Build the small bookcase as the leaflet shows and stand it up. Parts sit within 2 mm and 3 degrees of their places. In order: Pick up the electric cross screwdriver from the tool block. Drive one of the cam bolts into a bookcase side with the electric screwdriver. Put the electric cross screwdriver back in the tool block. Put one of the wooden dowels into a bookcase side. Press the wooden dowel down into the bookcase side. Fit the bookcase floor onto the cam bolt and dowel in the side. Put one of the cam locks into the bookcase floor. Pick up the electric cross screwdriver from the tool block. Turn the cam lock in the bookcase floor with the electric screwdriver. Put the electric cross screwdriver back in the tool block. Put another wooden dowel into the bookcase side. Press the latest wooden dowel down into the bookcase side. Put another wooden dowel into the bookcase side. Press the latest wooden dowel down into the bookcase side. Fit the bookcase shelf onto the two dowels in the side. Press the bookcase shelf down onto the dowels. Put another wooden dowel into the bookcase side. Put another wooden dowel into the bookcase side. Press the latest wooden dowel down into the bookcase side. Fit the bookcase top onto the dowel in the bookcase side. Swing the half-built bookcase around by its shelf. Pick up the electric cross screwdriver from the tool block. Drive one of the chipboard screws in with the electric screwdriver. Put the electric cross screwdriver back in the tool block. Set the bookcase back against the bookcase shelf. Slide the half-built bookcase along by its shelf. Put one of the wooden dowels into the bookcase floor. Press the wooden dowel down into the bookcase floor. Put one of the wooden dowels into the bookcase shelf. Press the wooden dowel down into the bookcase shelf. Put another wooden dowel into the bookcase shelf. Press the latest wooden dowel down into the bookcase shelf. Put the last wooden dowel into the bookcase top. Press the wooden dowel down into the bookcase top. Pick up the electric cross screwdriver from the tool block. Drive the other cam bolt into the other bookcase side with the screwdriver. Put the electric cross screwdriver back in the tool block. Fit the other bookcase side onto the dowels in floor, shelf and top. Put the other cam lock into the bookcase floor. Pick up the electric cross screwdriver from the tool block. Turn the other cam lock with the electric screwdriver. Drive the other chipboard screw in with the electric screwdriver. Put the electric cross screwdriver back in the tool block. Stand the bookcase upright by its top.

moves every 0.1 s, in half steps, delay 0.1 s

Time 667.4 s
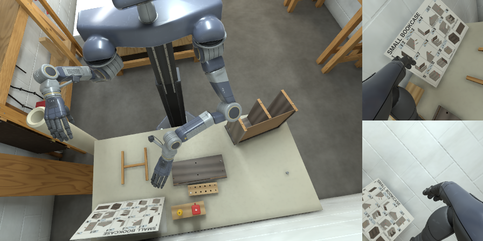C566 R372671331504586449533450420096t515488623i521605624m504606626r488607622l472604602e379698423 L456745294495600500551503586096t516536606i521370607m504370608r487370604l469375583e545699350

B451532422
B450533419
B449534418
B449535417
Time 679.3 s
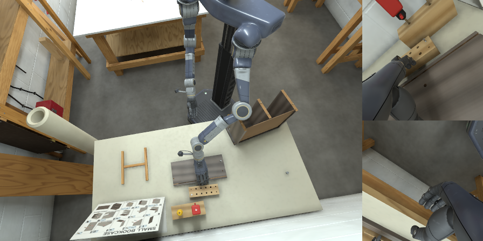C566 R498808393506500400500600500044t515518624i521577625m504576625r487577622l473579609e501751515 L507803294500600500486500599096t516536606i521370607m504369608r487370604l469375583e565716356

Le485464480
Le483464482
Le482468486
hold
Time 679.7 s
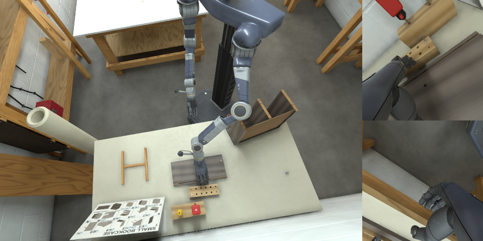C566 R498808393506500400500600500044t515518624i521577625m504576625r487577622l473579609e501751515 L507803294500600500486500599096t516536606i521370607m504369608r487370604l469375583e562709352

hold
hold
L499512510
L496524517500502500500
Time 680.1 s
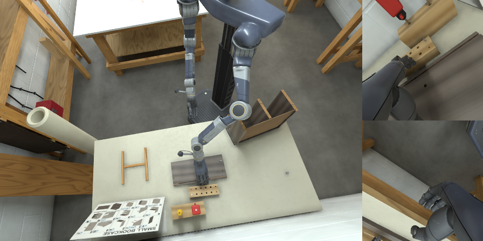C566 R498808393506500400500600500044t515518624i521577625m504576625r487577622l473579609e501751515 L507803294500600500486500599096t516536606i521370607m504369608r487370604l469375583e561709352

L496524515m500500501
L499516506
L501514504
L500512502
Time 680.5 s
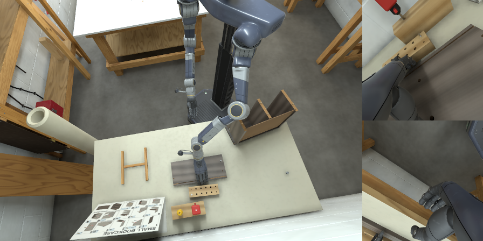C566 R498808393506500400500600500044t515518624i521577625m504576625r487577622l473579609e501751515 L506808296500600500487500599096t516536606i521370607m504369608r487370604l469375583e559712354

L500506502
hold
Lt500499501
L502504502
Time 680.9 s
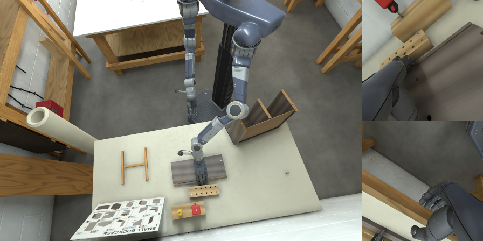C566 R498808393506500400500600500044t515518624i521577625m504576625r487577622l473579609e501751515 L506809296500600501487499599096t515537605i521370607m504369608r487370604l469375583e559712354

L502504502m500505504r500504504l501503504
L502506502t500495504i500503502m500503501r500506506l502505506
L502508502
L502512502m500500499r500501500
L501514508r500501500
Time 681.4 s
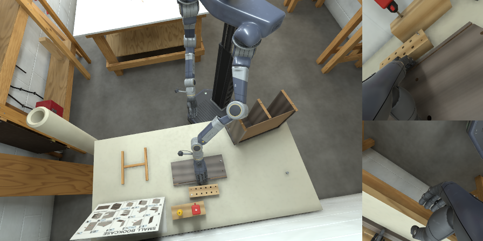C566 R498808393506500400500600500044t515518624i521577625m504576625r487577622l473579609e501751515 L506809296500600501487499599096t515537605i521371607m504371609r487372608l471379589e558713355

L498514529t500494505e498502500
L493514555m500502501r501500500e506500499
L490512574i500504503r500501501e508504499
L487512580t500496503i500506504
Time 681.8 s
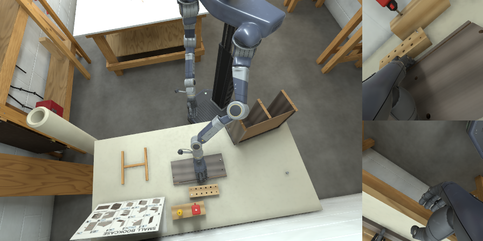C566 R498808393506500400500600500044t515518624i521577625m504576625r487577622l473579609e501751515 L505810301500600501486499599096t515536607i521368605m504369608r488369605l471380589e561712354

L487512582
L487512582498500498500
L489512582e493512507
L489512580e491512507
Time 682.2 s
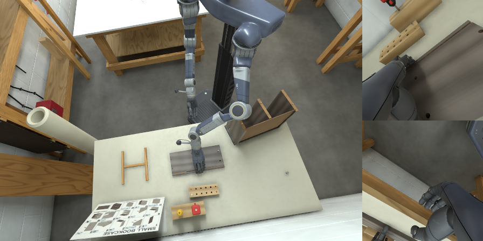C566 R498808393506500400500600500044t515518624i521577625m504576625r487577622l473579609e501751515 L503810316500600501486499599096t515536606i521368605m504368608r487368605l471380589e562713354

L487512582e489516510
L487512582t500497502i500507505m500505502e487520512
L487512582t500495504i500505504m500504502r500504502e483520512
L487512582e480520515
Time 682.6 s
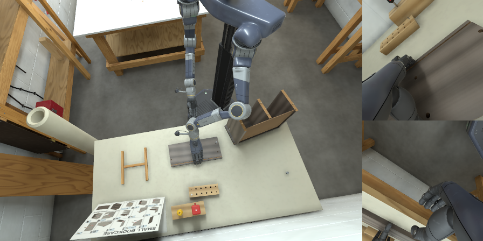C566 R498808393506500400500600500044t515518624i521577625m504576625r487577622l473579609e501751515 L500810331500600501486499599096t515537606i521368605m504368608r487368605l471380589e561714355

L487512584498498498500e478522517
L489512582i500506504r500503502e476524517
L487512582e476522517
L489512582e474524520
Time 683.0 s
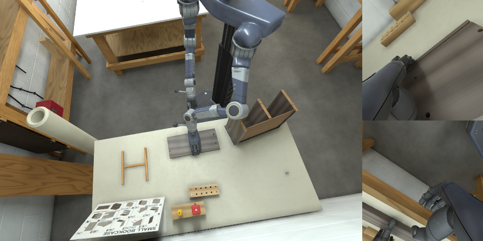C566 R498808393506500400500600500044t515518624i521577625m504576625r487577622l473579609e501751515 L498810345500600501485499599096t516537606i521367605m504368608r487368604l471380589e558718357

L487510582e471524522
L489510580e469524524
L488510578e469524526
L491510570e471524524
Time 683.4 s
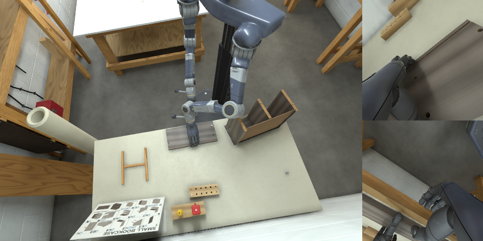C566 R498808393506500400500600500044t515518624i521577625m504576625r487577622l473579609e501751515 L495810360500600501485499599096t516537606i521367604m504368608r487368604l471380589e553721361

L496510547e480518519
L499510524e487510512
hold
hold
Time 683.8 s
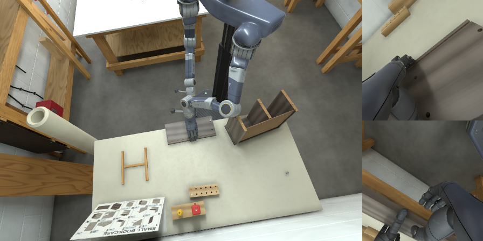C566 R498808393506500400500600500044t515518624i521577625m504576625r487577622l473579609e501751515 L494810366500600501485499599096t516537606i521367604m504368608r487368604l471380589e551723362

R502498482 L502478512t499496503i500505504m500503502r500502501
R501498462 L500444512498502500500t500499501i500502501m500501501r500501500
R502498453500498498500 L496412501494508501500t500502499i500497498m500498499r500498499e506462471
R502500455 L497396492492516501500i500497498m500498499l498495494e507446463
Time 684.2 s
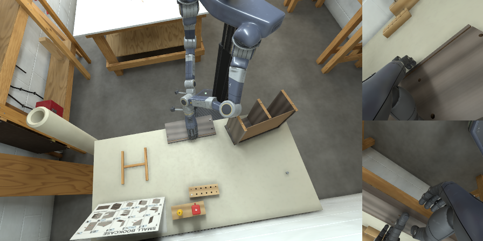C566 R498808388506500400500600500044t515518624i521577625m504576625r487577622l473579609e503752508 L494802368500600501486499599096t516534608i521370607m504370609r487369605l471380589e553718359

R502500457500498500500 L496390488492524501500i500500501m500500499r500500499e513438460
R501500462 L496390486492532503500m500501500r500501500e519430461
R501498478 L500390488490536503500i500502501e527424462
L507390489490536503500e536422467
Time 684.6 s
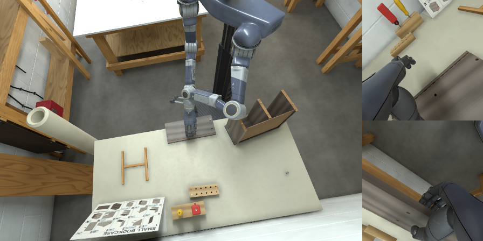C566 R498808379508500400500600500045t515518624i521577626m504577625r487577622l473579609e504752500 L493778365497600495507505600096t516537607i521369607m504369608r487369604l469375583e557703350

Ri500499500 L511390490490534503500i500501500e544418470
Ri500498500 L513390490490534503500e551416477
L515392490490534503500e560414484
Ri499497500 L515392490491534505500e570410493
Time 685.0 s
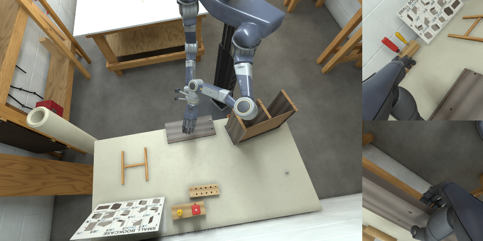C566 R498808378508500400500600500045t515518624i521578626m504578626r487578622l473579609e504752500 L495754361492599489532513594096t516537607i521370607m504369608r487369604l469375583e568685345

Rm499497499r500498499 L517392488491534505500e583410505
L518392485490532503500e593414516
Ri500497499 L518392485492532503500e601414531
Ri500497499r501498500 L518392485492532503500e609438542
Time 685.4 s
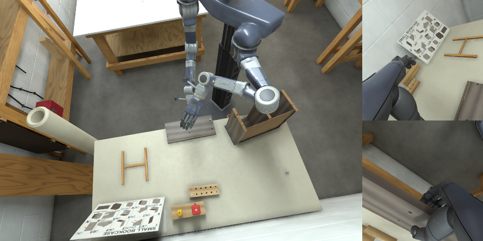C566 R498808378508500400500600500045t515518624i521577626m503577625r487578621l473579609e504752500 L498731358486598485554520582096t516537607i521370607m504369608r487369604l469375583e588665349

Rm500497500 L518392485490532503500e608470550
Ri500496500 L518396485491532505500e598498553
Rm501496500 L515410488493528505500e577502546
Rm501496499 L511430490494522503500e551496536
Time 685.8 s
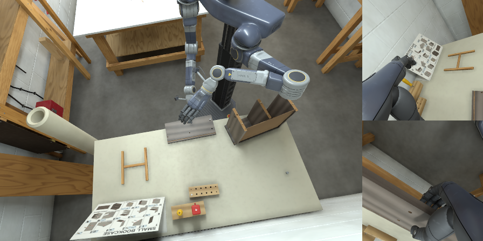C566 R499808378508500400500600500045t515518624i521577625m503578626r488578622l473579609e504752500 L502708354479596482571527565096t516537607i521370607m504369608r487369604l469375583e609661359

Rr500497500 L506462497
hold
Ri500496499m500496499
Ri500495499
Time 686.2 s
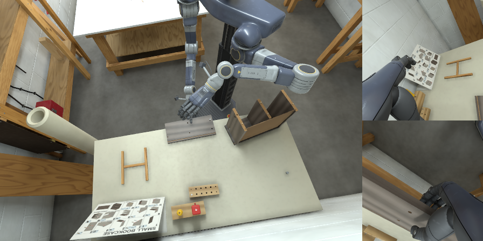C566 R499808378508500400500600500045t515518624i521577626m504577625r488577622l473579609e504752500 L503701353478596482575529559096t516537607i521370607m504369608r487369604l469375583e612661362

Rr499498500
R500496502m500495499
hold
Rr500497499 L503500504
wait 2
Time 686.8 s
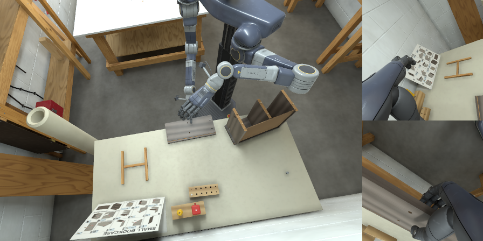C566 R499808378508500400500600500044t515518624i521577625m504577625r487577622l473579609e504752500 L503701353478596482575528559096t516537607i521370607m504369608r487369604l469375583e612661362

R500496502
hold
Rt500505500i500499500m500499500r501500500l500496500
Ri499500500
Rt500505500i499500500m500499500l500496500
Rt500504500i500499500m500499500r499500500l500495500
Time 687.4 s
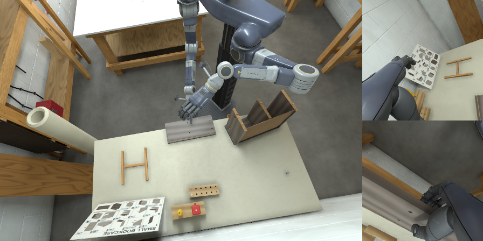C566 R499808378508500400500600500041t515522624i521578625m504578626r488578621l473575609e504752500 L503701353478596482575529559096t516537607i521370607m504369608r487369604l469375583e612661362

Rt500504500i501500500r499500500
Rt500504500l500495500
Rt500504500m500499500r501500500l500495500
Rt500504500l500495500
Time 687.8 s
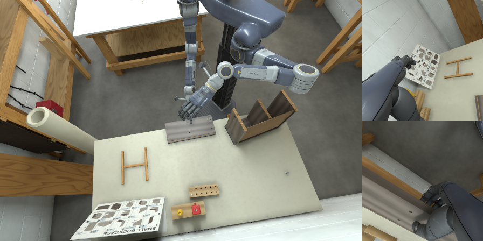C566 R498808378508500400500600500037t515527624i521579625m504579626r487579622l472569609e504752500 L503701353478596482575528559096t516537607i521370607m504369608r487369604l469375583e612661362

Rt500504500l500495500
Rt500504500l500495500
Rl500495500
Rt500503500l500495500
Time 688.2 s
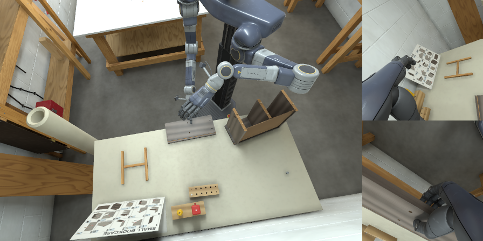C566 R499808378508500400500600500033t516531624i522579625m504579626r488579622l472563609e504752500 L503701353478596482575528559096t516537607i521370607m504369608r487369604l469375583e612661362

Rt499503500l500494500
Rt499499500l500497500
Rt501514495i499491499m500494498r500498500l501515500
Rt504534484i499480496m500488497r500495499l501516500
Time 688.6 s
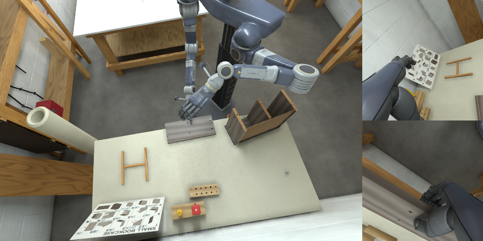C566 R498808378508500400500600500031t515532624i521578625m504578626r488579622l472562610e504752500 L503701353478596482575528559096t516537607i521370607m504369608r487369604l469375583e612661362

Rt508548470i499471492m500483495r500492499
Rt508547469i499471491r500492499
Ri499470491m501482495r500492499l500499499
hold
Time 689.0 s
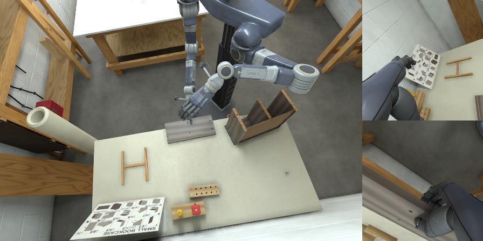C566 R498808378508500400500600500027t515535623i521577625m504578625r487578621l473573609e504752500 L503701353478596482575529559096t516537607i521370607m504369608r487369604l469375583e612661362

Rl500498500
R500498502500500500500l499500500
hold
Rr501492499l500501500
Rt507546470
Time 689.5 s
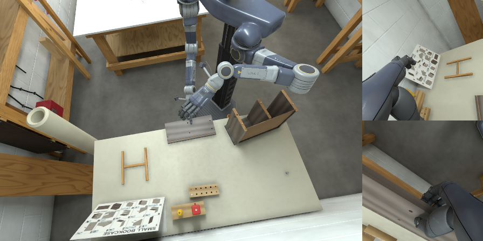C566 R499808378508501400499600500027t515535624i521577625m504577625r488578622l473573609e504752500 L503701353478596482575529559096t516537607i521370607m504369608r487369604l469375583e612661362

hold
Rl500499500
Rl500498500
hold
Rl500501500
Rl500502500
hold
Rl500499500
Rl500498500
hold
Rl500501500
hold
hold
Rl500499500
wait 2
Rl500501500
hold
Rr500491498
Rt505537480i500477494m500487496r500494499l500499500
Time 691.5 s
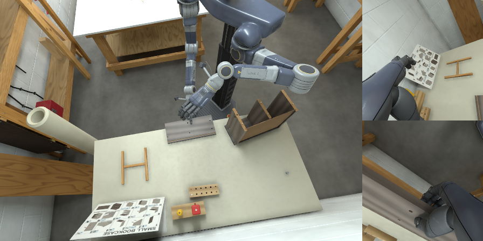C566 R498808378508501400499600501028t515535624i521577625m504578625r488578622l473573609e504752500 L503701353478596482575529559096t516537607i521370607m504369608r487369604l469375583e612661362

Rt501514495i500492499m500495499r500498500l500499500
Rt500499500i500501500m500501500r500501500l500501500
Rt500498500i500502500m500502500r500502500l500503500
Rt500497500i500503500m500503500r500503500l500504500
Rt500497500i500503500m500504500r500504500l500504500
Ri500503500l500501500
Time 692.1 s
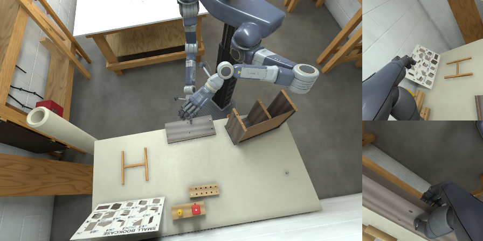C566 R498808378508500400500600500035t515531624i521581625m504581625r488581622l473577609e504752500 L503701353478596482575528559096t516537607i521370607m504369608r487369604l469375583e612661362

Rt500494500i500501500m501500500r500499500
Rt500490500i500498500m500496500r500496500
Ri500495500m500494500r500494500
Rt500494500i500494500m500493500r500494500
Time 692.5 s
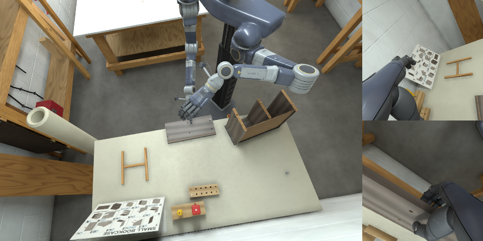C566 R498808378508500400500600500043t515522624i521580625m504580625r488579622l473577609e504752500 L503701353478596482575529559096t516537607i521370607m504369608r487369604l469375583e612661362

Ri500494500m500494500r500495500
Ri500495500m500495499r500495500
R501496508i500495500m500495499
R500496514m500495499r500496499
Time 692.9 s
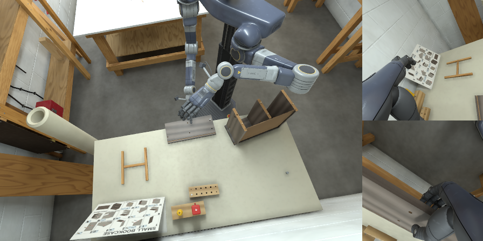C566 R498808378508501400500600501042t515520624i521577626m504577626r487577622l473577609e504752500 L503701352478596482575528559096t516537607i521370607m504369608r487369604l469375583e612661362

R498496518i500495500m500494499r500496499
R498494518r500496499
Rr501500500
Ri500501500r500502500
